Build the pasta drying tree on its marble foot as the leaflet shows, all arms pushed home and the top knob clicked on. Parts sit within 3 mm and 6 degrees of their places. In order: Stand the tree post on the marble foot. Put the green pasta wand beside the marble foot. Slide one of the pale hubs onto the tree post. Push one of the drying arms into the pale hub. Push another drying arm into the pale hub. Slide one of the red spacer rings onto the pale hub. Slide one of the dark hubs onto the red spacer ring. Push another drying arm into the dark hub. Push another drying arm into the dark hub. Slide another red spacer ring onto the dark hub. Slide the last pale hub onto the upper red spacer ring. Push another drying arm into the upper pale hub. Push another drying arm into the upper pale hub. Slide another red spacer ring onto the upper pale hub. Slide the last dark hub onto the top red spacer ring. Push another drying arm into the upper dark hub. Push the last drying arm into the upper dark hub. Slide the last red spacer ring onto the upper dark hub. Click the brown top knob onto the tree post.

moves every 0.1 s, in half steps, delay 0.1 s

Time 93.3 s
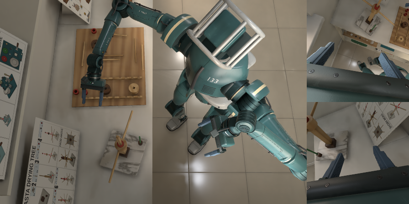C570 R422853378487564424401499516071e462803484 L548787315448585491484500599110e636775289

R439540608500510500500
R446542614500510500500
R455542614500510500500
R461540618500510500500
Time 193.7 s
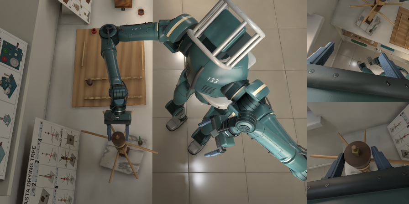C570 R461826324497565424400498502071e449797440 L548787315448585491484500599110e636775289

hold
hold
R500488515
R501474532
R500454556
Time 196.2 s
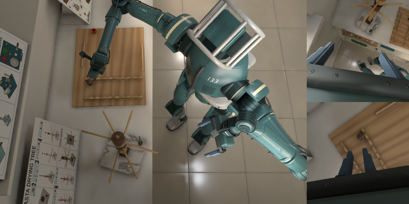C570 R417862426470595514541500591023e463797487 L548787315448585491484500599110e636775289

R455556590489566485500
R455556590488566486500
R456554586486564488500
R453556589485566491500
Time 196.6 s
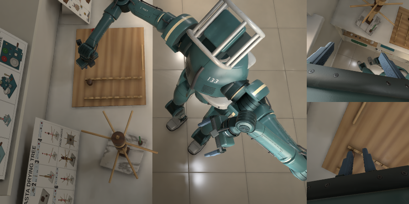C570 R408874445488598516579500562023e464799489 L548787315448585491484500599110e636775289

R452556587484566492500e498506494
R454554582482562494500
R456548575484558498500
R465538560488546498500
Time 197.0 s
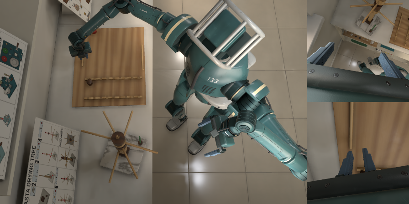C570 R399886464499600507598500519023e463802487 L548787315448585491484500599110e636775289

R477524538494530500500
R488510518496514502500
hold
hold
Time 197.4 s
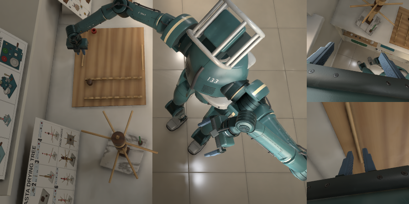C570 R395890471500600502600500500023e462804485 L548787315448585491484500599110e636775289

hold
R501510502502500499500
R502524504
R502542504
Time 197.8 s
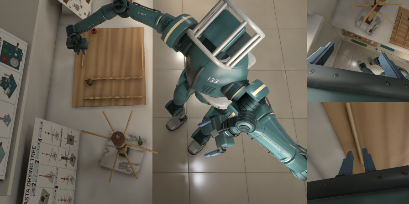C570 R395892471500600503600500500023e462805484 L548787315448585491484500599110e636775289

R501552502
R500546500
R500532500
R500516500
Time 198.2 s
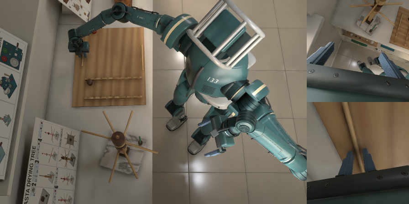C570 R396901472500600503600500501023e460810480 L548787315448585491484500599110e636775289

hold
R500500500
R500500500500500500476
hold
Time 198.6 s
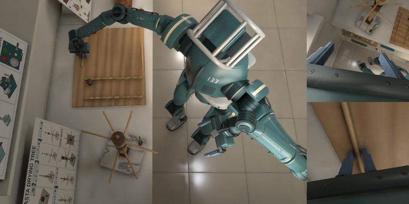C570 R396902472500600503600500500021e460810479 L548787315448585491484500599110e636775289

hold
hold
hold
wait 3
R500480500
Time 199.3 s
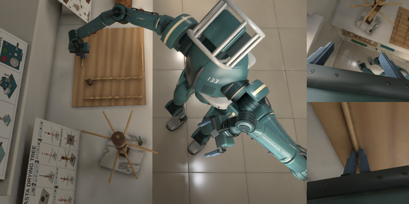C570 R396902472500600503600500500008e460810479 L548787315448585491484500599110e636775289

R500458500
R502424499500498500500
R505402491500496500500
R511394463500484504500
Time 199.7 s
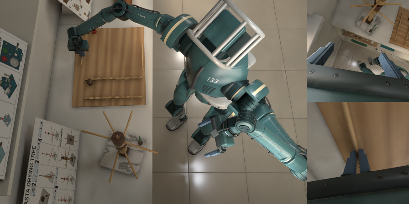C570 R396891471500600503600500501008e463803486 L548787315448585491484500599110e636775289

R516400430499472509500
R521410406498464512500
R525414394497460514500
R527420389495458515500
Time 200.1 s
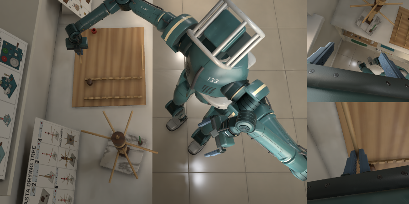C570 R399871456492600501597507522008e466797492 L548787315448585491484500599110e636775289

R527424389495458513500
R527428384493458514500
R528430382491456515500
R528434382490456513500e478492473
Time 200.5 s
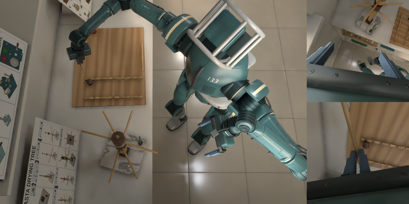C570 R404855432482598493585519549008e465795490 L548787315448585491484500599110e636775289

R531436377489454511500
R531442377488454512500
R532446376488454512500
R533448371485452511500
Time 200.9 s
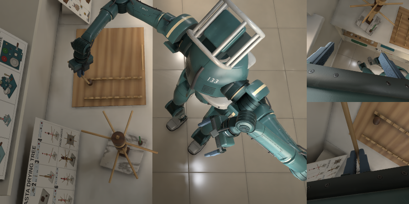C570 R410842406478595479563530572008e459794481 L548787315448585491484500599110e636775289

R534450369484452509500
R535456371483452507500e471494432
R536458368482452508500
R537464367481450506500
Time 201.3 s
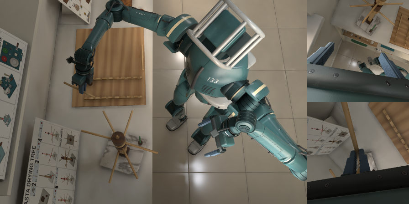C570 R417832378483591462532542585008e453794466 L548787315448585491484500599110e636775289

R538470369482450503500
R540476368481450501500
R540478364480450500500
R541484366480450498500
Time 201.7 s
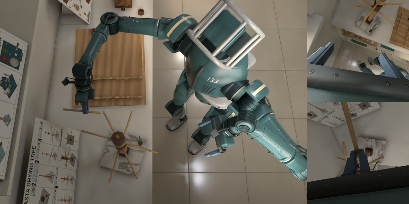C570 R425826350499584447499553584008e449795445 L548787315448585491484500599110e636775289

R540490368480452498500
R541498375481454497500
R537502382483456496500
R527504410488466496500
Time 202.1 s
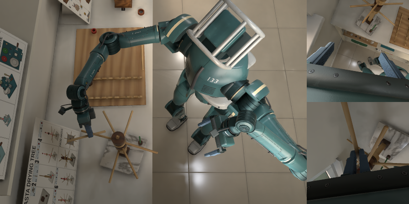C570 R433825322522577440473564572008e453797419 L548787315448585491484500599110e636775289

R518504440492478497500
R507502471495490498500
hold
R498500501
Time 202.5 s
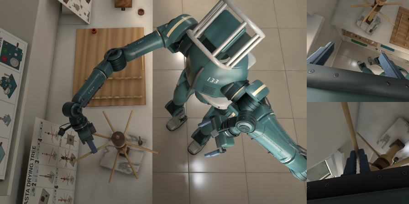C570 R437825311532573440465569564008e458796408 L548787315448585491484500599110e636775289

hold
hold
R506502504
R515502509501498502500
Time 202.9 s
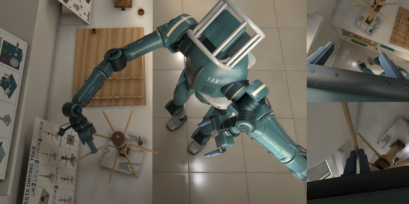C570 R437825311532573439465569564008e458797409 L548787315448585491484500599110e636775289

R521502513
R523500514
R523500514
R520500511
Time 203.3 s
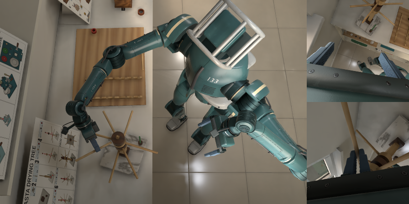C570 R441825314532573440464568564008e455799415 L548787315448585491484500599110e636775289

R512500508
hold
hold
hold
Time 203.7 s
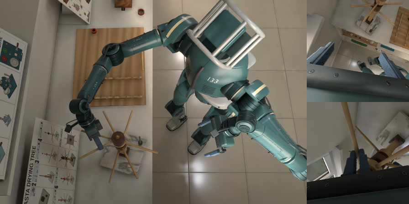C570 R443825315532573440464568564008e455799416 L548787315448585491484500599110e636775289

R507500501
R513500505
R515502509
R512500508
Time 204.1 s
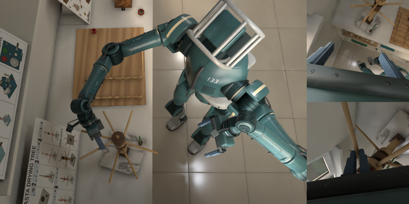C570 R445826316532573440464568564008e454800418 L548787315448585491484500599110e636775289

R507500506
hold
hold
hold
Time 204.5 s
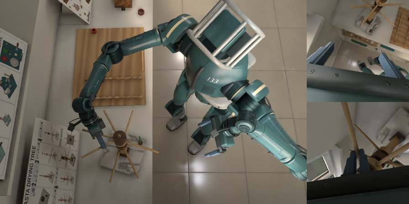C570 R446825317532573440464568564008e454800419 L548787315448585491484500599110e636775289

R502502499500500500515
hold
hold
hold
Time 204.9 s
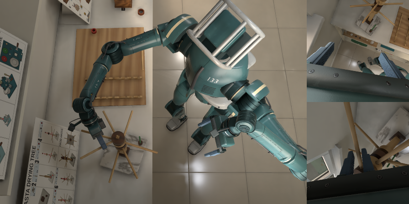C570 R446826317532573440464568564023e454800419 L548787315448585491484500599110e636775289

R496492506
R489480515
R485468532
R483460553503498501500
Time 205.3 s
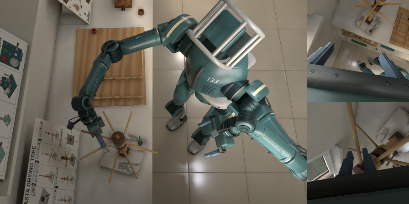C570 R445822320532573440464568564023e453799422 L548787315448585491484500599110e636775289

R492476575505490502500
R510510596509484505500
R524542609512478508500
R532556617513476510500
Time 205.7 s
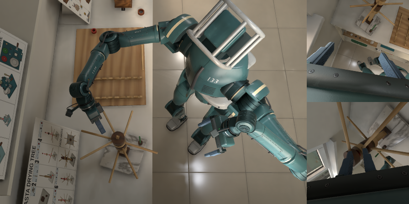C570 R446823339535577447455563563023e450799437 L548787315448585491484500599110e636775289

R535560620513474510500
R535562620515474509500e505506594
R533562621515472511500e511504593
R533560621514472512500
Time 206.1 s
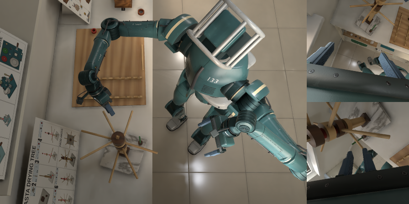C570 R453835363537585461440553559023e451801456 L548787315448585491484500599110e636775289

R533562621512474512500
R532562619512474512500
R533562621512474512500
R532558617510474513500
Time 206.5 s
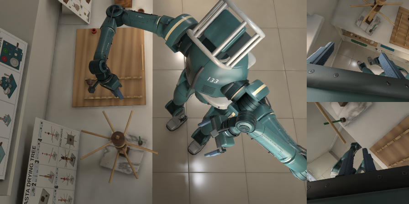C570 R460847389535590475425543550023e457802476 L548787315448585491484500599110e636775289

R530558618511474515500
R530560618511474515500
R531558615508476514500
R530558618506476515500
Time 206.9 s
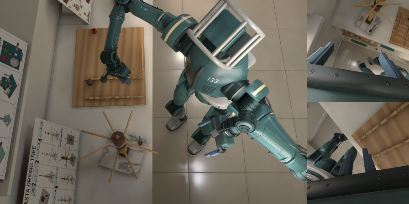C570 R467859413528595487413531538023e467797493 L548787315448585491484500599110e636775289

R529556616506476515500
R528556614506476515500
R528556614504476516500
R528556614505476517500e568446543
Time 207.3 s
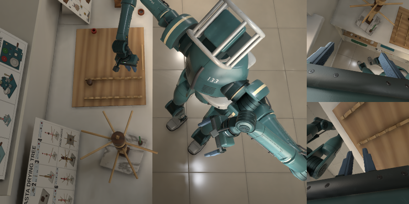C570 R473871438519598495405520522023e482786507 L548787315448585491484500599110e636775289

R528556614505476517500e567448537
R528556612503476516500
R527556610503476516500
R523554607501478517500
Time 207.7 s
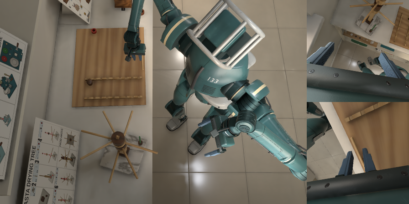C570 R480883462508600500400508505023e494775512 L548787315448585491484500599110e636775289

R520544589502480514500
R516528563499486509500
R508516536500492504500
R504506514501498502500
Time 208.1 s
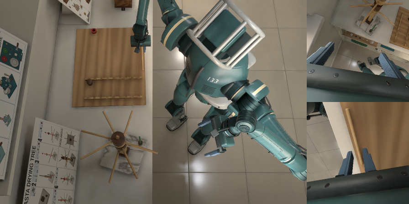C570 R483889476501600500400501493023e498770512 L548787315448585491484500599110e636775289

R501502502
R500500500
hold
R500506500
R500516500
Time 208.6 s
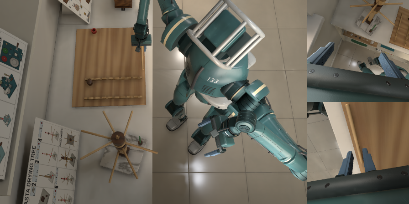C570 R484890476500600501400500494023e498771512 L548787315448585491484500599110e636775289

R499530498
R499546498
R500550500
R500540500
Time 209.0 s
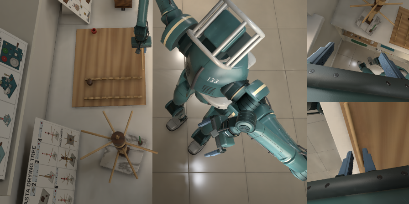C570 R484897476500600501400500494023e492778512 L548787315448585491484500599110e636775289

R500522500
hold
hold
R500500500
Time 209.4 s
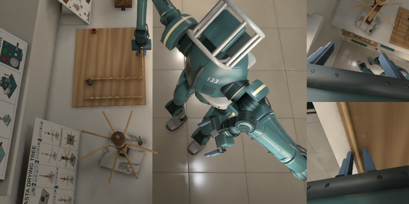C570 R484901476500600501400500494023e491780511 L548787315448585491484500599110e636775289

R500500500500500500476
hold
hold
hold
hold
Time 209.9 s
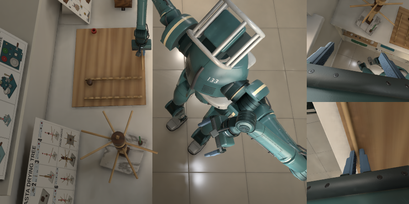C570 R484901476500600501400500494009e491780511 L548787315448585491484500599110e636775289

hold
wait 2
R500484500
R500462500e531470511
R500432500
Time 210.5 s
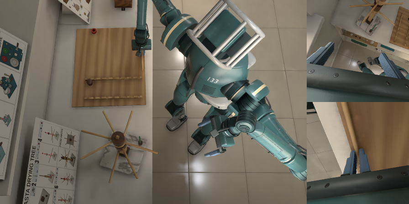C570 R484899476500600501400500494008e493777512 L548787315448585491484500599110e636775289

R494414496501498502500
R471420482499492503500
R443440463498484505500
R419456441499474509500
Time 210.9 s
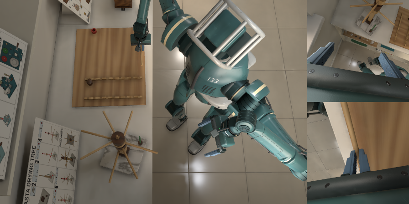C570 R479883474499600500400499490008e500767512 L549787315448585491484500599110e636775289

R410464425498468512500
R413464411495462515500e461542495
R425460399494458516500e458548492
R442454388492454516500e457548490
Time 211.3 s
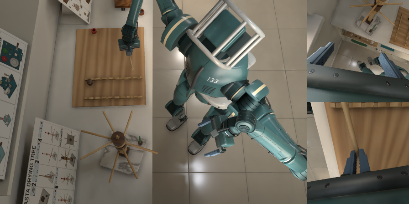C570 R461875457490599497406490466008e492775511 L548787315448585491484500599110e636775289

R456450384492452516500
R471450380490450517500
R482448375487448516500
R495450379486450514500
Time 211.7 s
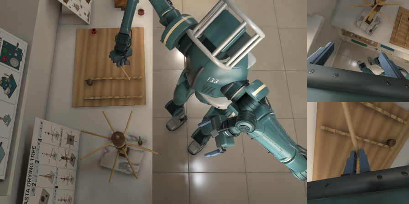C570 R453865432482597486425477437008e482785506 L548787315448585491484500599110e636775289

R504448375484448513500
R514448377483448511500
R521448379482448510500
R530448379482450508500
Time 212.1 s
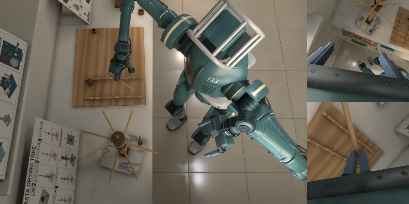C570 R454854406482593468456463418008e470796496 L548787315448585491484500599110e636775289

R538448378481450506500
R543448380480450504500e450536421
R549450384480450504500e454528411
R554450386479452502500
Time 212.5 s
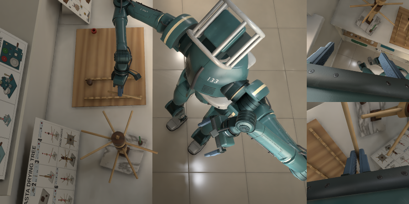C570 R461843381493587451489451414008e459804480 L548787315448585491484500599110e636775289

R559450386480452500500
R560450390481452497500
R564450393481452497500
R565452397482456494500
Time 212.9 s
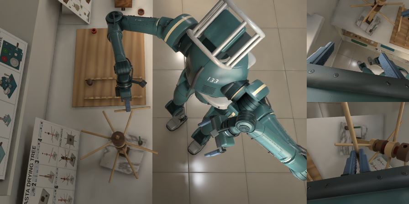C570 R472834360510581442515441421008e454808463 L548787315448585491484500599110e636775289

R563456406484460494500
R548468432490470496500
R531478459492480497500
R514490481
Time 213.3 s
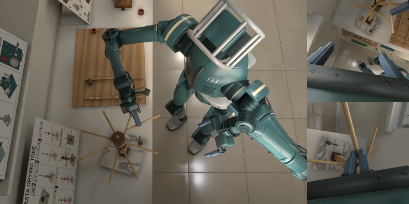C570 R485825339531574440535432435008e452811440 L548787315448585491484500599110e636775289

R504496494497498499500
hold
hold
R491500499501498497500
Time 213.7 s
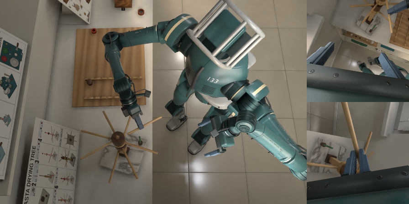C570 R486824338533572439536431437008e452811439 L548787315448585491484500599110e636775289

R482498499
R476498495501498497500
R474500489
R478502488502500499500
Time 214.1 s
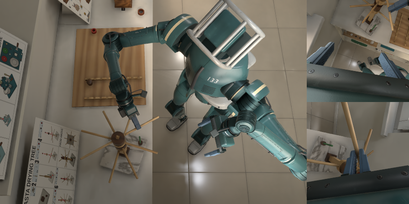C570 R482824337535572440535431437008e452811439 L548787315448585491484500599110e636775289

R483502490
R489500494
hold
hold
